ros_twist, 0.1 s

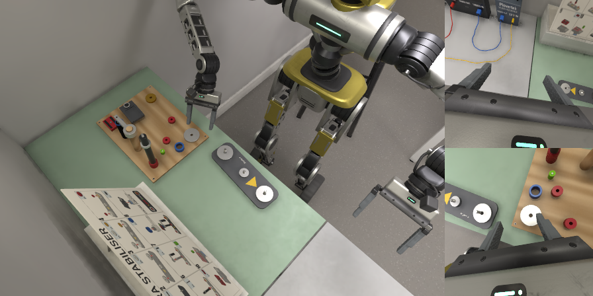R 396 -228 70, 49 22 -85, 40 -91 0, 70. L 428 383 246, 69 -6 -72, -10 -99 -1, 110. Base. Camera 824 224 1004, -38 -31 -87, -64 77 1

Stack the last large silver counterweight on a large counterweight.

right_twist: {linear: {x: 0.026, y: -0.042, z: -0.051}, angular: {x: 0.02, y: 0.00, z: -0.12}}
right_gripper: {position: 0.070}
left_twist: {linear: {x: 0.000, y: 0.000, z: 0.000}, angular: {x: 0.00, y: 0.00, z: 0.00}}
left_gripper: {position: 0.110}
cmd_vel: {linear: {x: 0.000, y: 0.000}, angular: {z: 0.00}}
